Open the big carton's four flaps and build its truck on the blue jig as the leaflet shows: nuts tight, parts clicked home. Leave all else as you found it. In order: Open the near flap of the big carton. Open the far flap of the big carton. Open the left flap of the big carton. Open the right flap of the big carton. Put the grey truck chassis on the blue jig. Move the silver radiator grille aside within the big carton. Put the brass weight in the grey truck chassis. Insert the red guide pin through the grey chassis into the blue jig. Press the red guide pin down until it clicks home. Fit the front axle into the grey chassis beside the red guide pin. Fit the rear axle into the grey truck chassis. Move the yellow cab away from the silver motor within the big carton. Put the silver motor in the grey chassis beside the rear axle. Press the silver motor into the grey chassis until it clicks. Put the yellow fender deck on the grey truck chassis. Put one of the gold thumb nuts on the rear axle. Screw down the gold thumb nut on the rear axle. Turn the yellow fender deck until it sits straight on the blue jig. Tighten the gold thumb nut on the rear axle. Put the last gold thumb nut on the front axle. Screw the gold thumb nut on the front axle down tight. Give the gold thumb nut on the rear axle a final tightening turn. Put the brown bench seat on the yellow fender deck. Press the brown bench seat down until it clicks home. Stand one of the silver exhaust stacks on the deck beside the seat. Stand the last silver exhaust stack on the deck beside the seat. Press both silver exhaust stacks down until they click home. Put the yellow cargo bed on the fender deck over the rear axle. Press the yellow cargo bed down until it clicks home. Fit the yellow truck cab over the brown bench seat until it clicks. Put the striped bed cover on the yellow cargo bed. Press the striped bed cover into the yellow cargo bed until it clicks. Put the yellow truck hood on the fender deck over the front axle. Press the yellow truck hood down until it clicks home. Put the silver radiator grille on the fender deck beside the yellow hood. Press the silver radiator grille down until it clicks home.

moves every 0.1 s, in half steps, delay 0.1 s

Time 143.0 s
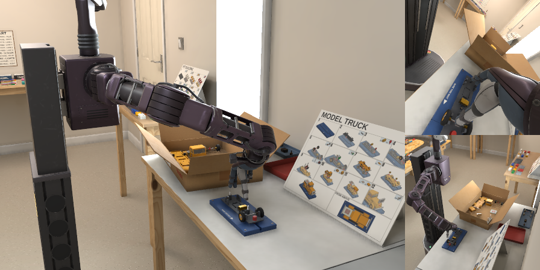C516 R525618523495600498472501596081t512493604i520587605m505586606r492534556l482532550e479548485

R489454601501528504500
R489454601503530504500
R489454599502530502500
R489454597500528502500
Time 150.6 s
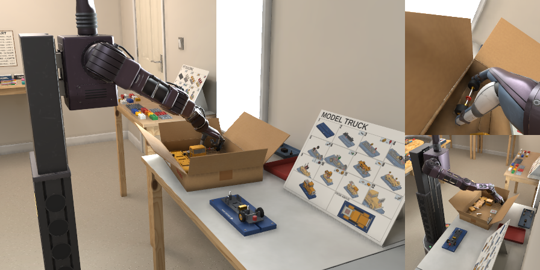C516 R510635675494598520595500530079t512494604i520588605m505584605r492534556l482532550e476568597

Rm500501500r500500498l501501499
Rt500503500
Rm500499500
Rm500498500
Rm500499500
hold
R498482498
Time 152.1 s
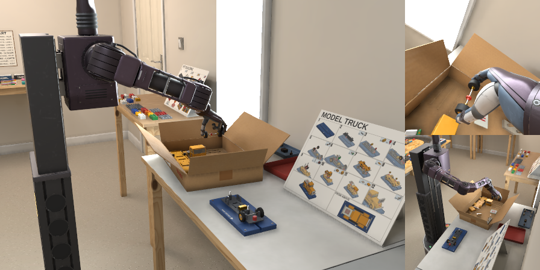C516 R512614658494598517595501531075t513497604i520585605m505584605r492534554l482533549e497560576

R509472389492496501500e546436405
R508472387492496503500e539428408
R508472387492498503500e528434404
R508470387492498503500e515446400
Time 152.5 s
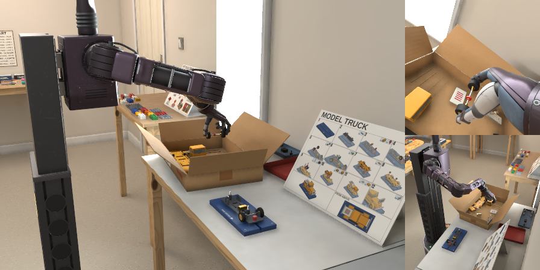C516 R514608635492599514594503533076t512497605i521587605m505584605r492534554l482533549e506549555

R508470387492498501500e504456396
R508472387492496501500
R509472389492496501500
R509472391492498503500t501502500i499498500
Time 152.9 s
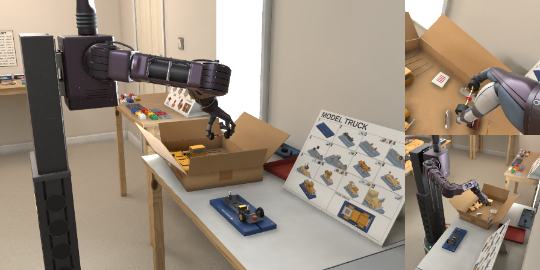C516 R516602611492599509594505535076t512497605i521587605m505584605r492534554l482533549e508540534

R509472389494498501500
R509478389494496501500e455472392
R506488387492496501500e445484394
R508502387492498501500e438492403
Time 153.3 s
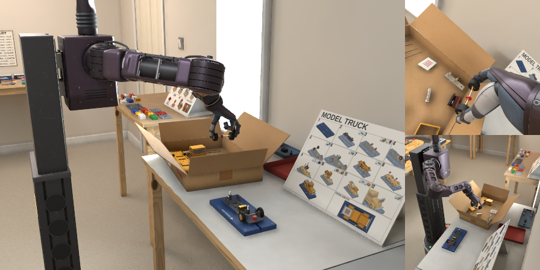C516 R519597588491599505593507537075t512497604i520585605m505584605r492534554l482533549e501535511

R509518389494498501500
R509532393494498501500
R507548399494498501500
R508556405494498501500
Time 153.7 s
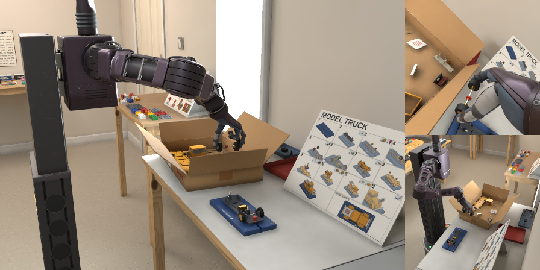C516 R521600564490599501592509538075t513497604i520585605m505584605r492534554l482533549e487534492

R510564405494498501500
R508568417494498501500
R505572434
R503568459
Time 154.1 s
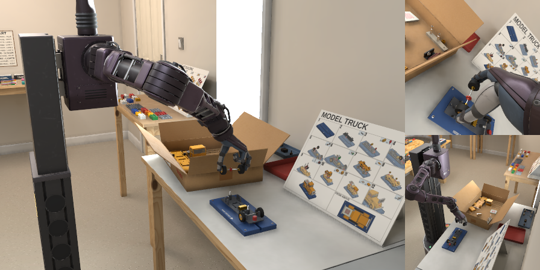C516 R523613545489599497591512539075t513497604i520585605m505584605r492534554l482533549e478535484

R501558484498500500500
R500540498
R498520502
R498506502500500498500
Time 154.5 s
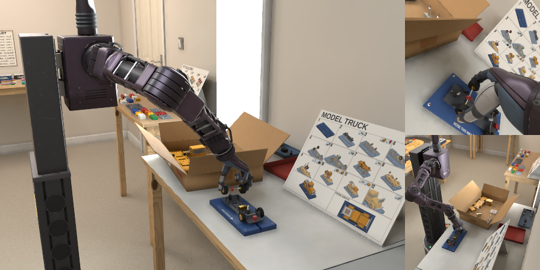C516 R523625539488599496591513539075t513497604i520585605m505584605r492534554l482533549e479538485

hold
hold
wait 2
Rt499502500i501500500
hold
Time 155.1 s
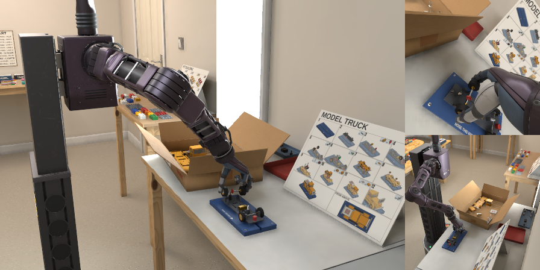C516 R523626539489599496591512539075t513497604i520585605m505584605r492534554l482533549e479539486

hold
hold
hold
R501498504
hold
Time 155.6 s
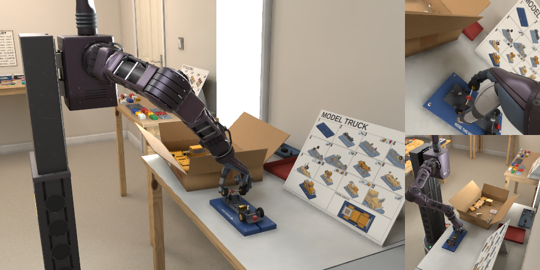C516 R523626539489599496591512539075t512497604i521586605m505584605r492534554l482533549e479539486

hold
hold
R498502502500498500500
R500504502500498498500
R500506502
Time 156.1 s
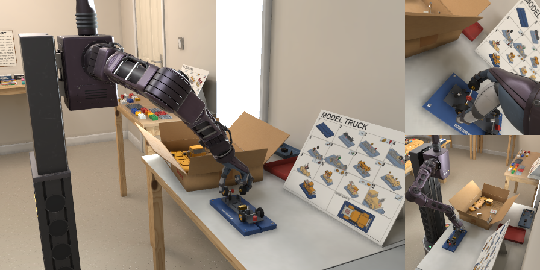C516 R523626540489599495591512540075t512497604i521586605m505584605r492534554l482533549e480539486

R498506502
hold
R498502500t501502501i499500501
R496502499
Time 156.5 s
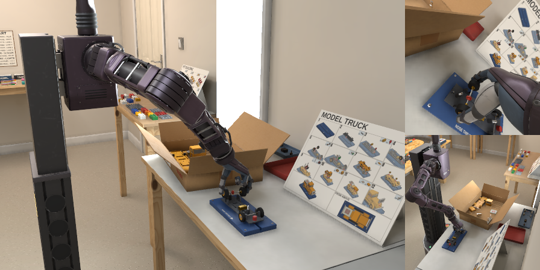C516 R524627540490599495591511540075t512497604i521586605m505584605r492534554l482533549e480540486

R494502499
hold
R496500501
R498504500502500498500
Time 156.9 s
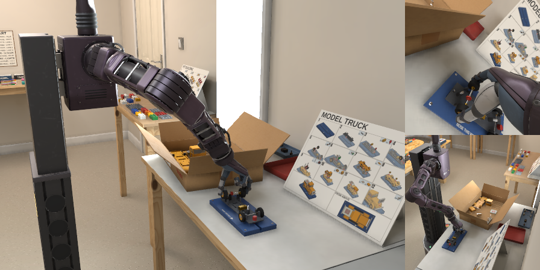C516 R523627540490599495591511540076t513497605i520587605m505584605r492534554l482533549e480540486

R498508500
R498508502501500496500
R499506504503500493500
R498504502
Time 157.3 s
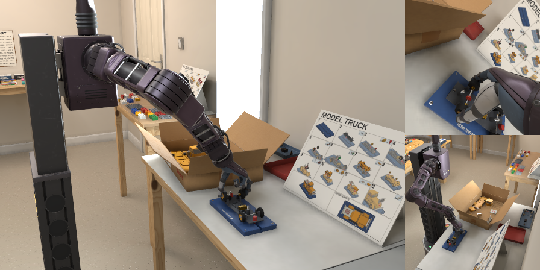C516 R523629539492600496591509540076t513497605i520587605m505584605r492534554l482533549e479540486

Rt499502500
hold
hold
R500500502
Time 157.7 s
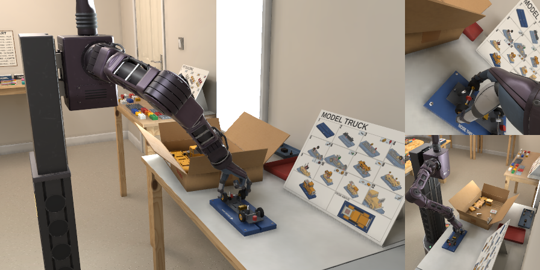C516 R523630540494600498591507540076t512497605i520587605m505584605r492534554l482533549e479541486

hold
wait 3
R500502502
R500506502
R498506502
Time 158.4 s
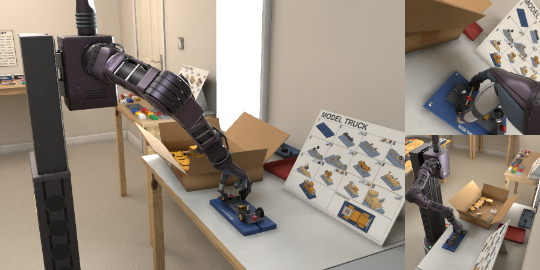C516 R523630540494600497591507540076t512497604i520586605m505584605r492534554l482533549e479541486

R496504501500498498500i500499500
R496502501501498496500
R496500499503500493500
hold
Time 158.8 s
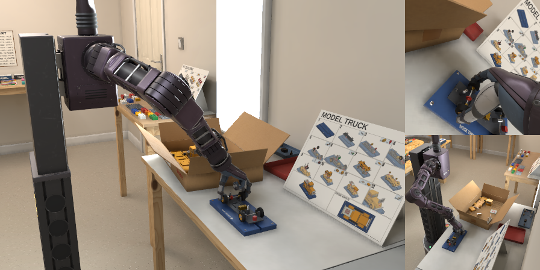C516 R523631540496600498591505541075t512497604i520586605m505584605r492534554l482533549e479542486

R496500501502500498500
hold
hold
Rt500501500
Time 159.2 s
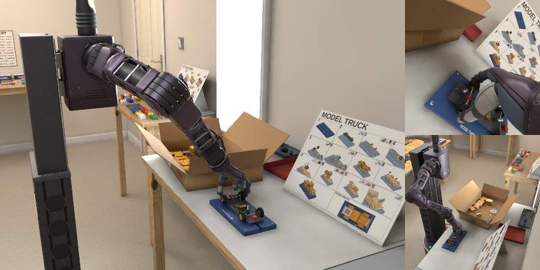C516 R522631539497600499591503541075t512497604i520586605m505584605r492534554l482533549e479542486

Rm500499500
Rt500499500i500501500m500501500
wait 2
R498500500500500498500
hold
R500502502500500498500
R498504502502500498500
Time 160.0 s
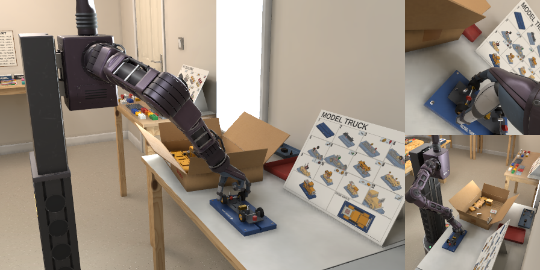C516 R522631539498600499591502541078t512496604i520588605m505585605r492534554l482533549e478542485

R498506502501500496500i500499500
R498506500501500496500
R500506502
R500504502
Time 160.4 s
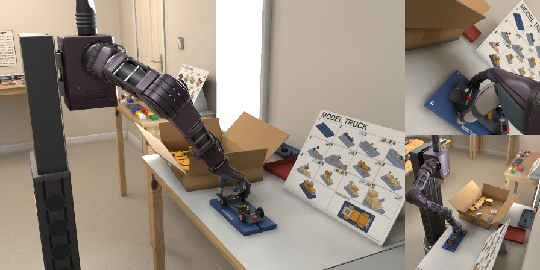C516 R522632539500600500591500541078t512496604i520587605m505585605r492534554l482533549e478543486

hold
hold
R498500500
hold
hold
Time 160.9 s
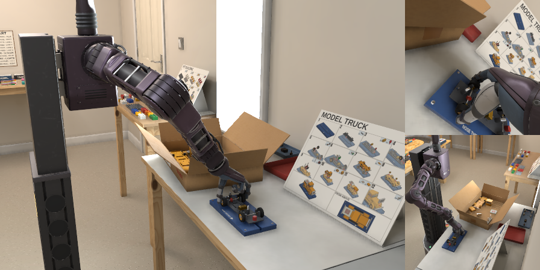C516 R522633539501600500591499541078t512496604i520587605m505585605r492534554l482533549e478543486

hold
Rt500495499i500504499m500504500
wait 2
Rt500497500i500499500m500501500r500500501
Rt501499500i500498501l500500501
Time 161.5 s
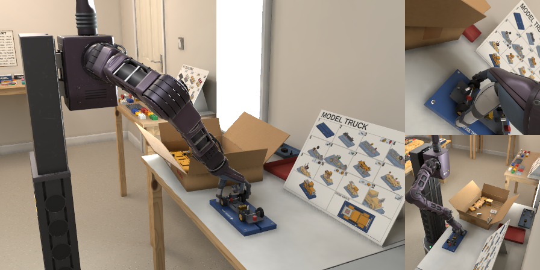C516 R522633539500600500591499541081t512492603i520591604m505589605r492534554l482533549e478543486

Ri500498501
Rm500499500r500500501
hold
hold
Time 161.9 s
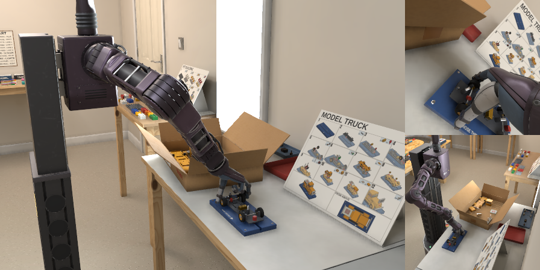C516 R522633539500600500591499541081t512490603i520590604m505589605r492534555l482533549e478543486

Ri499498500
hold
Ri499498500
R500492502i500500501
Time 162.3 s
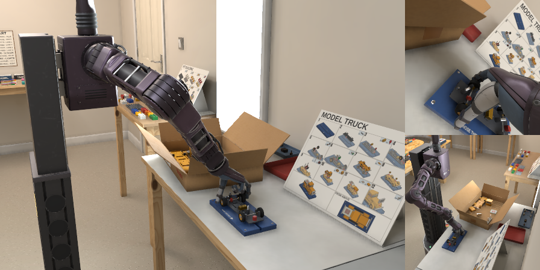C516 R522633539500600500591499541081t513490603i520587604m505588605r492534555l482533550e478543486

R500480502t500501500i500501500
R498470502l500499500
R498468502
R500476502
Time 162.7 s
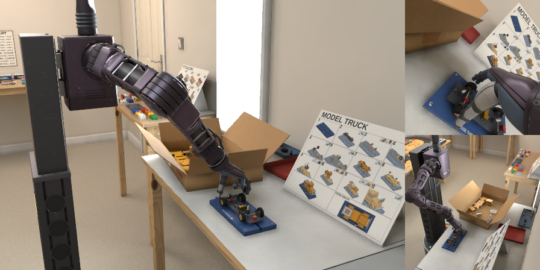C516 R522629539501600500591499541081t513491603i519588604m505588605r492534555l482533550e477541485

R500486500
hold
R498498502
hold
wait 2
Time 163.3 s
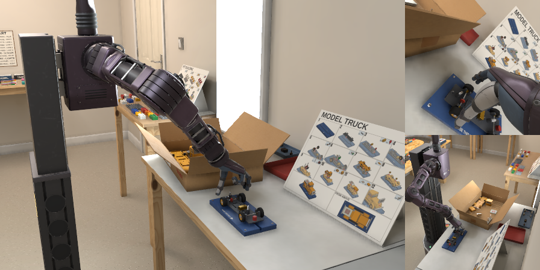C516 R522626539501600500591499541081t513491603i519588604m505588605r492534555l482532550e476540483

R498468502t500505501i500492501m500495500
R499436506
R495418519m500495500
R490418536m500496500
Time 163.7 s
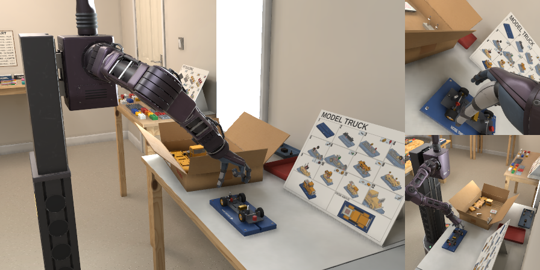C516 R522618540501600500591499541075t513495604i519581605m505584605r492534555l482532550e474537482

R485430564500502500500
R481446587t500497500m500499500e541500525
R477464601t500504501i500496500m500496500r500500499e563508548
R476474608t500501499i501500500m500499500r500500501e574512562
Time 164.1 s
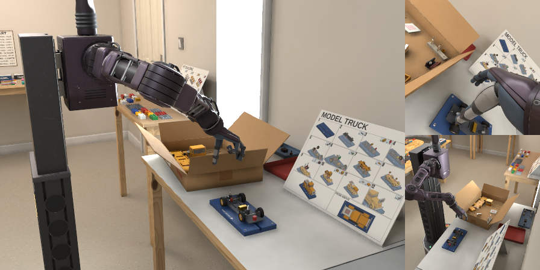C516 R519604554501600500592499540073t513495605i519580605m505581605r492534555l482532550e476536483

R475486610t500508501i500496500m500495500r500500499e578516574
R475492610500502500500t500500499i500503500m500501500r500500501
R475500612i500502500m500502500
R475508610
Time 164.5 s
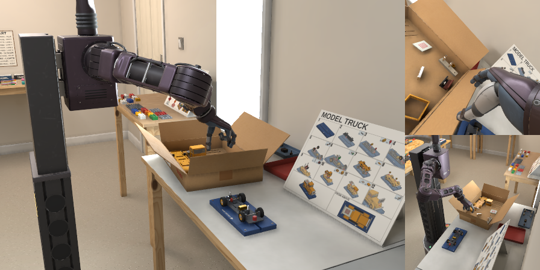C516 R514602576501600500592499539066t513500605i520579605m505578605r492534555l482532550e492539499

R475516610e560512619
R474518608500502500500e554492633
R475520610e545478640
R474522608e528486635
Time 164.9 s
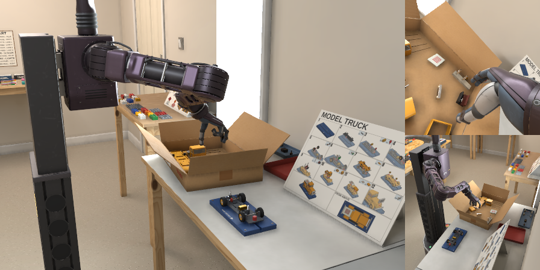C516 R509605599500600500592500538070t513498604i520580605m505581605r492534556l482532550e505542524

R474522606e511506622
R474520604e497522612
R472520606502502500500e489524610
R474522608e480524607
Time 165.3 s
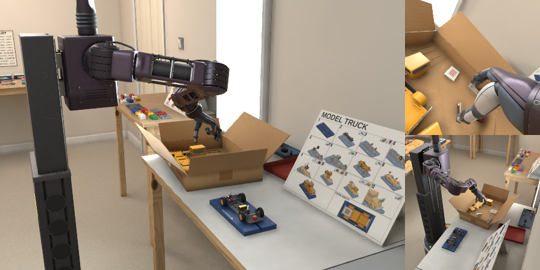C516 R504610621500600500593500538070t513498604i520580605m505581605r492534556l482532550e508542551

R474522608500502500500e471528603
R474522608e464526598
R474522604e458524595
R475524598502500500500e451536582
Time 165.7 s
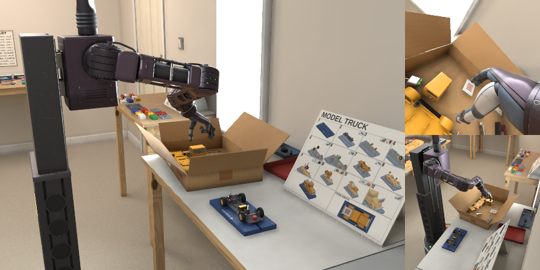C516 R499615644500600500593500536070t513498604i520580605m505581605r492534556l482532550e502547573

R482536572e453558553
R491546538e461568519
R496536511e478550500
R500516500e489530496
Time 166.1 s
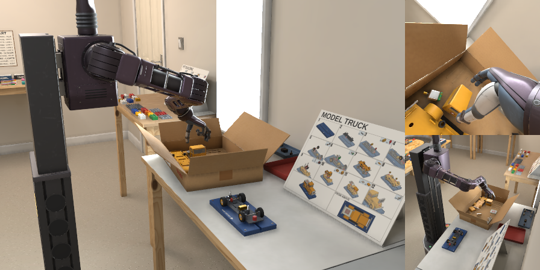C516 R495622657499600500593501536070t513498604i520580605m505581605r492534556l482532550e493557585

R502504498e497518492
Re497516492
hold
hold
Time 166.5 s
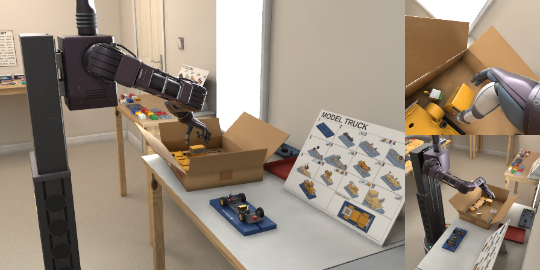C516 R496624657500600500593500536070t513498604i520580605m505581605r492534556l482532550e491562584

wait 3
R498500498
hold
R498500498
hold
hold
R498518500e490518500
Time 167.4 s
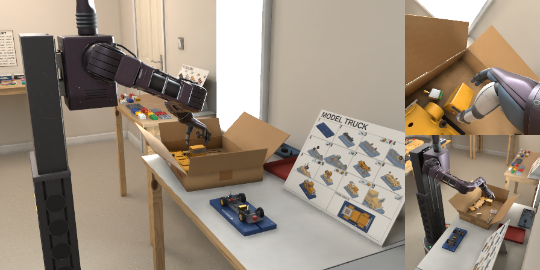C516 R496624656500600501593500536070t513498604i520580605m505581605r492534556l482532550e491563583

R498534500e481534497
R498536500e482532499
R500526500500500498500
R500514498
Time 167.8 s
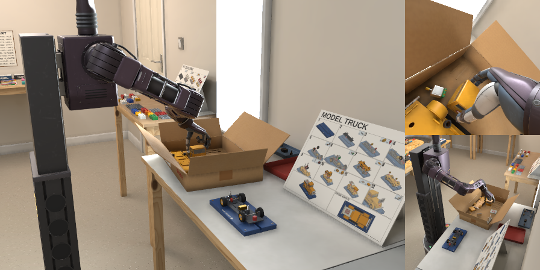C516 R496630656500600500593500536070t513498604i520580605m505581605r492534556l482532550e489567583

hold
R498500500
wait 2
Rt500506500i500495500m500495500
hold
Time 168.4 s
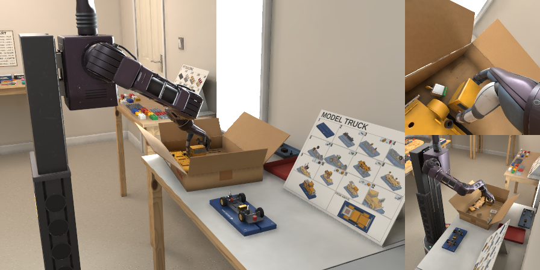C516 R496631656501600500593499536070t513498604i520580605m505581605r492534556l482532550e488568583

Rt500506500m500495500
Rt500506500i500496500m500495500
Rt500506500i500495500m500495500
Rt500505500m500495500
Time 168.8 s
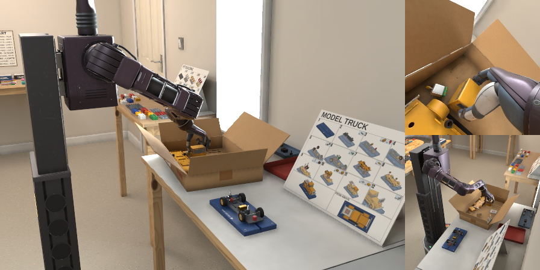C516 R496631656501600500593499536057t513505604i520574605m505574605r492534556l482532550e488568583

Rt500501500i500501500m501500500
Rt500507500i500498500m500498500r500500499
Rt500513499i500495500m500495499r500500497l500501498
Rt501517499i499492500m500492499l501500498
Rt501515499
Rt501516499i499491500m500490499r500500498l501500498
Rr500500498
